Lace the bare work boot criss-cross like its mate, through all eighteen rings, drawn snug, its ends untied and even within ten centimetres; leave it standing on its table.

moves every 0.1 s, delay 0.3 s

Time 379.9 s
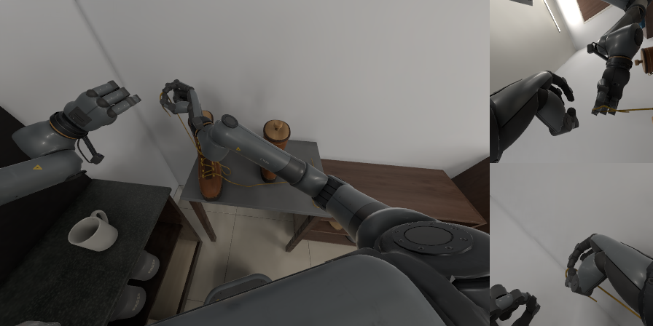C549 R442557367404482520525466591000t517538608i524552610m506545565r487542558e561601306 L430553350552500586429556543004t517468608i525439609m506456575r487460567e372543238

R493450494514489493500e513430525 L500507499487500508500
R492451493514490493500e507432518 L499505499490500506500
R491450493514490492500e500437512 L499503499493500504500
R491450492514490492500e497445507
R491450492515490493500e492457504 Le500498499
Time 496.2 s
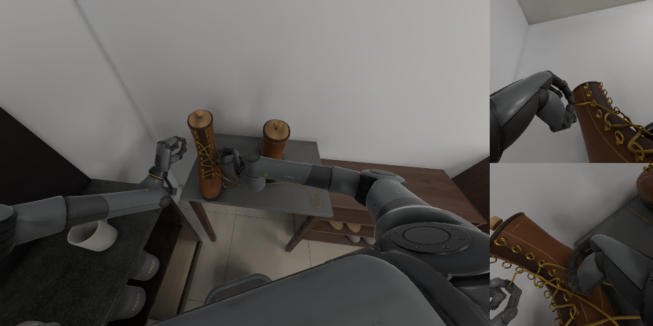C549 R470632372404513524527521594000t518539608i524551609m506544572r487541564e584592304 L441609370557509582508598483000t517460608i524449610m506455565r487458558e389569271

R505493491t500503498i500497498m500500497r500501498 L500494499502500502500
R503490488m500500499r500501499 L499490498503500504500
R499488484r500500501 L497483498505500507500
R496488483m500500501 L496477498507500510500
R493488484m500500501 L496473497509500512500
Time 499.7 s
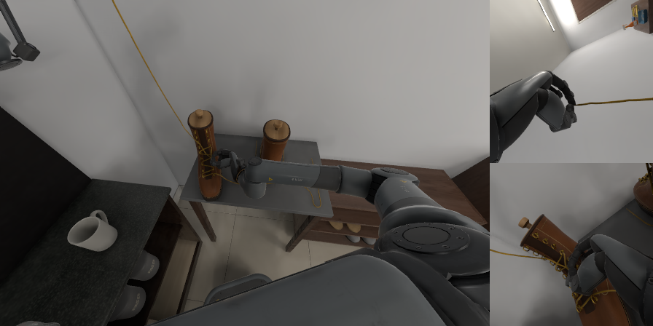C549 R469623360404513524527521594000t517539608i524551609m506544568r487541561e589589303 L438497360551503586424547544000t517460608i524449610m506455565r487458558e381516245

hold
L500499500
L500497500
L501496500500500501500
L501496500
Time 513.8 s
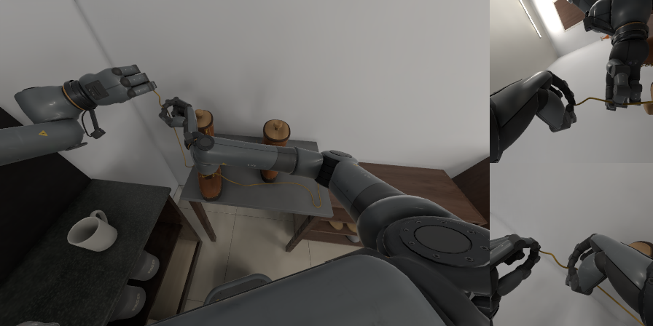C549 R438571367407480531535479591000t518540608i524550609m506545565r487542558e559587316 L437549362551508585420540545000t516460608i524448610m506456566r487458559e377529250

R501498500 L498500495i500498500m500501504r500501503
R501498501502498499500 L496500492499501500500
R500498501505496497500 L493500488497501500500
R500497502509494496500 L493505489494501501500
R501496503512492495500 L497510494490501501500
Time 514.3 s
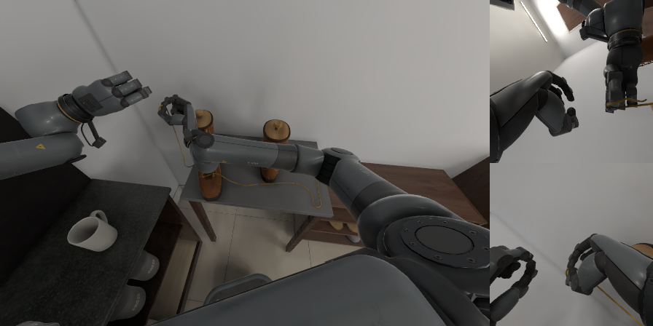C549 R438569367407480531535478591000t518540608i524550609m506545565r487542558e559585317 L434549357552498586422540548004t517468608i525439609m506456574r487460567e376531246

R501496504513491494500 L501517501486501501500
R501495504514490493500 L504522506484500502500
R501495504514489493500 L505523508483499502500
R501495504514490493500 L505521509484497501500
R501494503514490493500 L505518508487497501500
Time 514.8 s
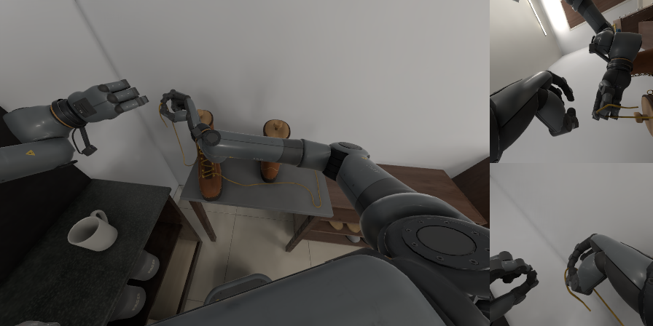C549 R438567368402484514519458589000t518540608i524550609m506545565r487542558e564582319 L433556354553515584422547541004t517469608i525439609m506456575r487460567e375530243

R501494504514490493500e502491503 L504513506490497501500
R501495505514490493500e499488505 L502507503494498501500
R500494504514490493500e497481508 L501503501
R500494503514490493500e495473510 L500501500499499500500
R500493503514490494500 L500500500
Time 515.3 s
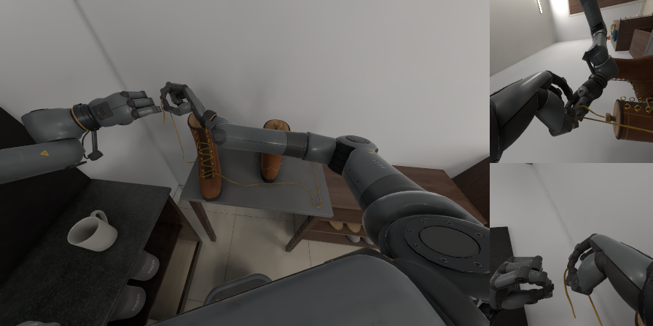C549 R438565369400497492495435575000t518540608i524550609m506545565r487542558e567577320 L435566358549536580419553525004t517469608i525439609m506456575r487460567e376530247

R499494502513490495500
R500496502511491495500
R500497502507494496500
R500498501504497498500
R500499500
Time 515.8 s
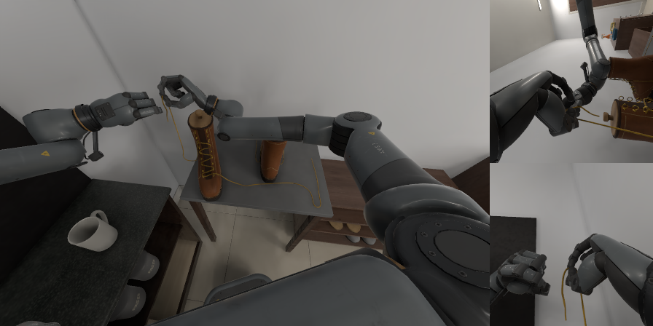C549 R438562370404514475474420554000t518540608i524550609m506545565r487542558e563564324 L435567358548537580419553524004t517469608i525439609m506456575r487460567e376530247

hold
hold
hold
hold
hold
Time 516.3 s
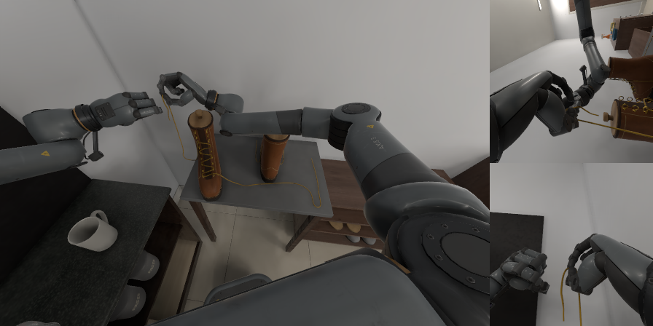C549 R438561371406518471470418548000t518540608i524550609m506545565r487542558e561559326 L435567358548537580419553524004t517469608i525439609m506456575r487460567e376530247

hold
hold
hold
hold
hold
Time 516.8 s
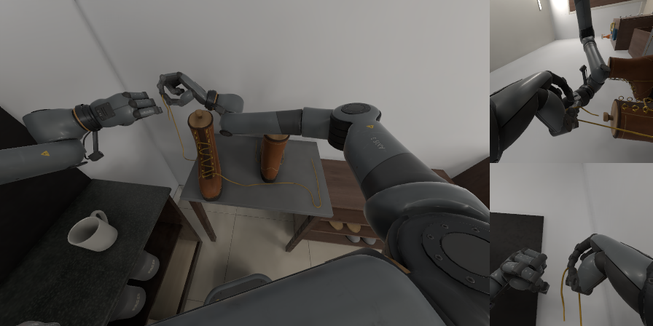C549 R438561371406518471470418548000t518540608i524550609m506545565r487542558e561559326 L435567358548537580419553524004t517469608i525439609m506456575r487460567e376530247

hold
hold
hold
hold
hold
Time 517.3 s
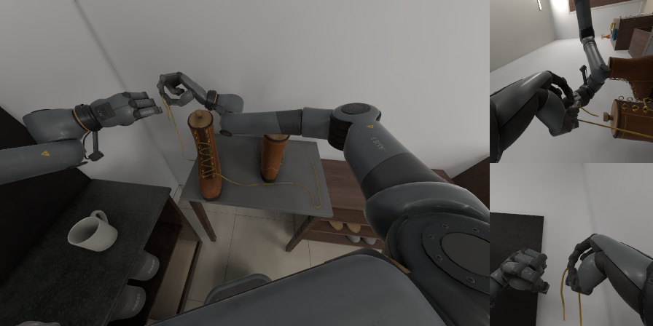C549 R438561371406518471470418548000t518540608i524550609m506545565r487542558e561559326 L435567358548537580419553524004t517469608i525439609m506456575r487460567e376530247

hold
L501500501502500502500
L502501501505501505500
L504503502508501508500
L505504504510501511500
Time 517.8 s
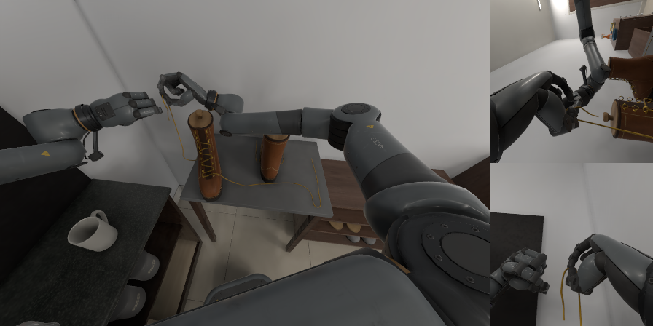C549 R438561371406518472470418548000t518540608i524550609m506545565r487542558e561559326 L435567358548537580419553524004t517469608i525439609m506456575r487460567e376530247

L506504504512501513500e502497504
L506504505513501513500
L507505506512501512500
L506505507509500510500
L506504508506500507500
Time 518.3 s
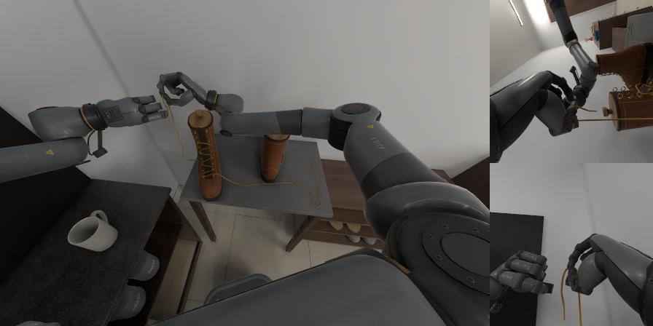C549 R438561371406518472470418548000t518540608i524550609m506545565r487542558e561559326 L437568360543530585411532533004t517469608i525439609m506456575r487460567e377530248

L505504509503500504500
L504503509
L503501507501500500500
L502500503
L501500500500500500500
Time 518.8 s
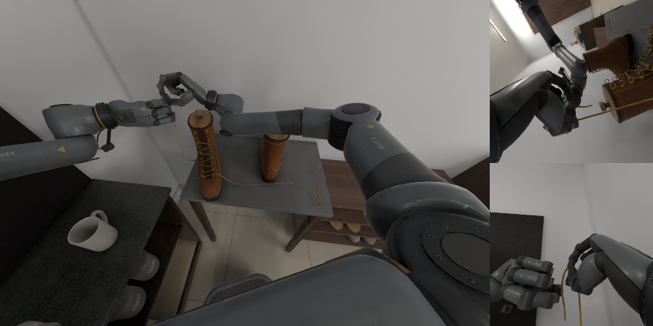C549 R438561371406518472470418548000t518540608i524550609m506545565r487542558e561559326 L440571365539524589408515537004t517469608i525439609m506456575r487460567e378531252

hold
L500500500
hold
Lt500496500i500503500
Lt500494500i499505500
Lt500494500
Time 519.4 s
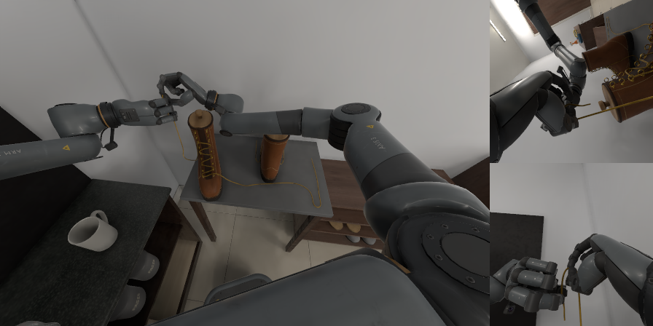C549 R438561371406518472470418548000t518540608i524550609m506545565r487542558e561559326 L441571366540524589408515537004t517469608i525439609m506456575r487460567e378531254

Li499505500
Lt500497500i499505500
Lt500497500i499505500
Lt500497500i499505499
Lt500495500i499505499
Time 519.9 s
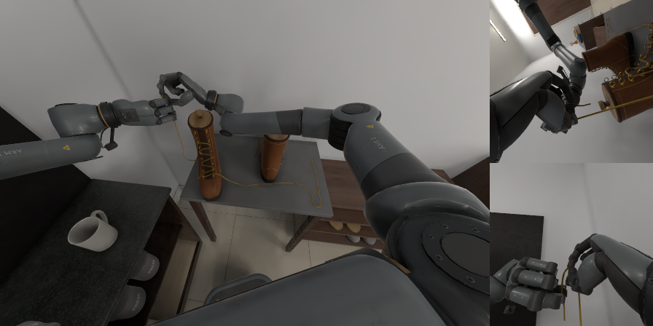C549 R438561371406518472470418548000t518540608i524550609m506545565r487542558e561559326 L441571366540524589408515537000t517463608i525445609m506456575r487460567e378531254

Lt500495499i499506498
Lt501499499i500502499
Lt501496497i500504497m500500499r500500499
Lt501494496i499505496m500500497r500500497
Lt501494497
Lm500500497r500500497
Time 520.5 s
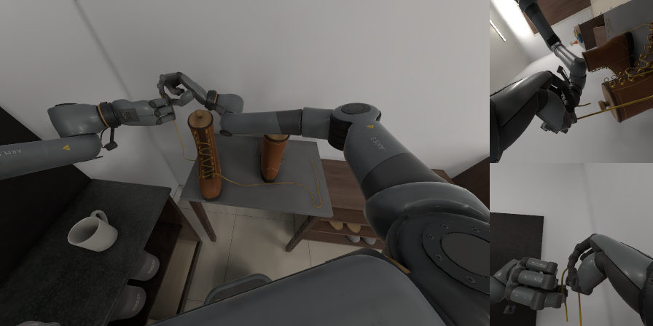C549 R438561371406518472470418548000t518540608i524550609m506545565r487542558e561559326 L441571366540524589408515537000t517461609i524449610m506456575r487460567e378531254

Lm500500497r500500497
L502499499m500500497r500500497
L503498498m500500497r500500497
L504497497m500500497r500499497
L505497496m500500497
L504497497m500500497
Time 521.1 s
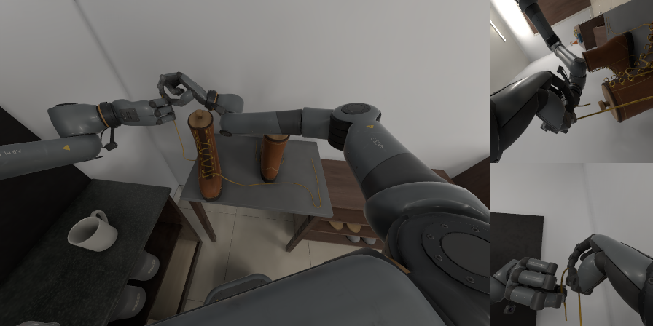C549 R438561371406518472470418548000t518540608i524550609m506545565r487542558e561559326 L441571366540524589408515537000t517460608i524450609m506456570r487460562e378531253

Lm500499498r500499499
hold
hold
Rt500503498i500497498m500500501r500500501
Rt500499499i500502499m500499504r500499504 L501500500
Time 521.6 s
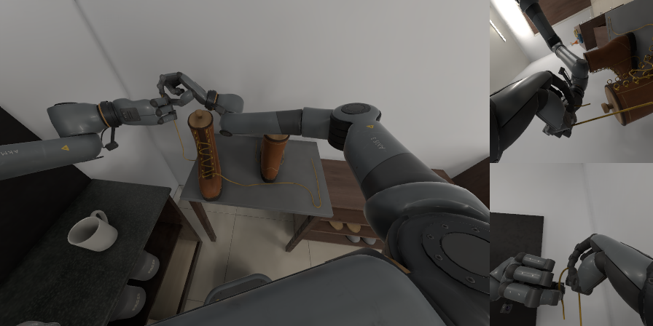C549 R438561371406518472470418548000t518540608i524550609m506545565r487542558e561559326 L443569365540524589408515537000t517460608i524450609m506455565r487458558e378531252

Rt500494500i501508500m500500506r500498507
Rt500493500i501509500m500500506r500498507
Rt501493500i501508500m500500506r500499505
Rt500496500
Rt500499500i500501500
Rm500500501
hold
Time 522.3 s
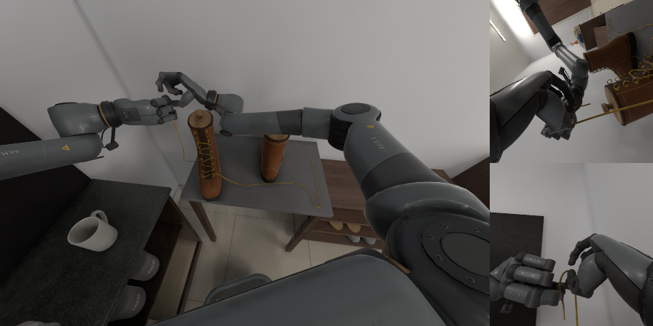C549 R438561371406518472470418548002t517533608i525559609m506544572r487540566e561559326 L443570365540524589408515537000t517460608i524450609m506455565r487458558e378531253

hold
R501500500501500499500
R503500501501500498500
R508499502502500494500
R514500504504500489500 L500500500500500499500
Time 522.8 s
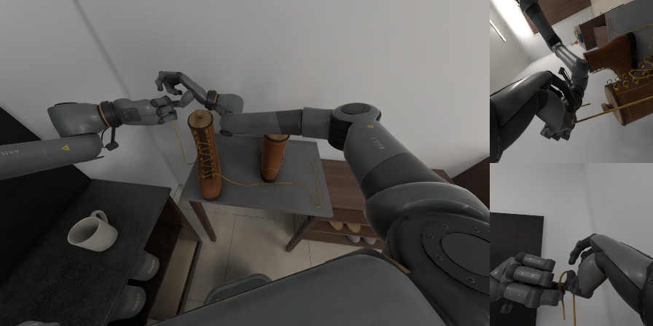C549 R438561371406518472470418548003t517532608i525560609m506544575r487540566e561559326 L443570365540524589408515537000t517460608i524450609m506455565r487458558e378531253

R517500504505501488500 L499501500499500496500
R517500501506501491500 L499502499498501491500
R515498497507502495500 L498504499498501487500
R511497491508503501500 L496506499498500484500e499512504
R508497485508504506500 L496508498497500482500e500512506
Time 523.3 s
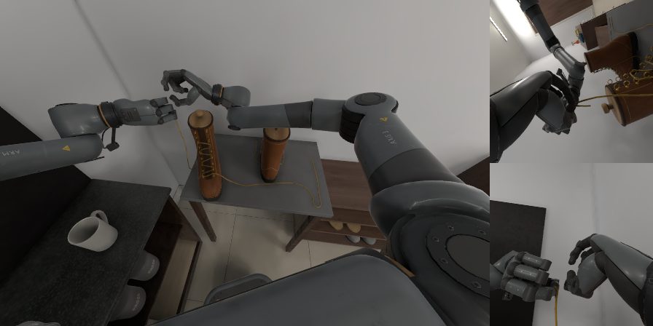C549 R444562372409532473459420544003t517532608i525560609m506544575r487540566e566552325 L443570365540524588409517537000t517460608i524450609m506455565r487458558e378531253

R508496482508505508500 L496509498497500481500
R508494479509505509500e519523490 L495510498496499481500
R508494477509506509500e518524489 L494510498496498482500
R509494476509508509500e517528487 L494511498497498482500
R509494475509509509500 L495512497497498482500
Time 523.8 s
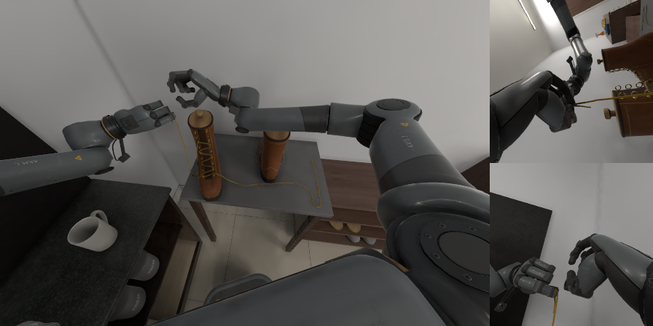C549 R450561367407533485464413535003t517532608i525560609m506544575r487540566e577556321 L441573364547515587419546536000t517460608i524450609m506455565r487458558e377538255

R510495475509510508500 L494512497496497482500
R511497477508510508500e512533481 L494512497496497482500
R511501482508511508500e510528482 L494512497496497482500
R512506488508513507500 L494513497496496482500
R513512496508514506500 L494514497496496482500
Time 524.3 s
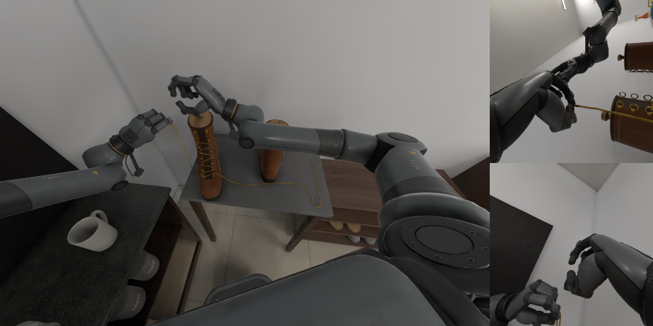C549 R454557354402519505483404524003t517532608i525560609m506544575r487540566e586573313 L438579363547506588438573529000t517460608i524450609m506455565r487458558e377547257

R515518503508514505500 L494514497496495482500
R515523507507514505500 L494514497495495482500
R515526510507515504500 L495514497495495482500e503514503
R516527511507516503500 L497515497496494483500
R516527511506517503500 L499516498496494483500
